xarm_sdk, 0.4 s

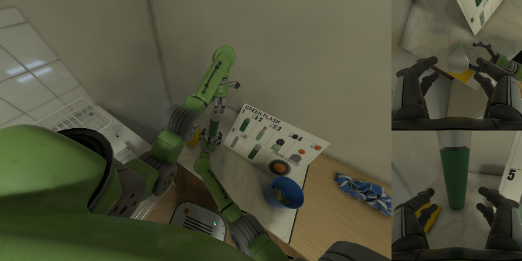R 564 91 87, 97 6 -25, 6 -100 0, 84, tips 18 -50 147, 18 50 147, -18 50 146, -18 -50 146. L 634 94 275, 4 -5 -100, -95 -30 -2, 73, tips 19 45 147, 18 -45 147, -18 -45 147, -18 45 147. Base. Camera 101 26 780, 54 20 -82, 35 -94 0
right.set_servo_cartesian([564.0, 91.5, 86.8, 179.9, -75.8, 3.5])
right.set_gripper_position(565)
right.move_thumb(18.4, -50.1, 146.6)
right.move_index(18.4, 49.6, 146.6)
right.move_middle(-18.4, 49.5, 146.4)
right.move_ring(-18.4, -49.6, 146.3)
left.set_servo_cartesian([634.4, 93.9, 274.9, -178.6, -3.7, -72.8])
left.set_gripper_position(494)
left.move_thumb(18.6, 44.7, 146.7)
left.move_index(18.4, -44.6, 146.6)
left.move_middle(-18.4, -45.1, 147.0)
left.move_ring(-18.4, 45.0, 146.6)
base.move(0.0, 0.0, 0.0)

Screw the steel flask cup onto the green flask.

right.set_servo_cartesian([564.1, 91.3, 86.7, 179.8, -75.8, 3.6])
right.set_gripper_position(568)
right.move_thumb(18.4, -50.3, 146.6)
right.move_index(18.4, 49.6, 146.5)
right.move_middle(-18.4, 49.9, 146.4)
right.move_ring(-18.4, -49.9, 146.3)
left.set_servo_cartesian([634.2, 94.3, 268.7, -179.9, -0.1, -76.3])
left.move_thumb(18.6, 44.5, 146.7)
left.move_index(18.4, -45.4, 146.6)
left.move_middle(-18.4, -45.4, 147.0)
left.move_ring(-18.4, 45.3, 146.6)
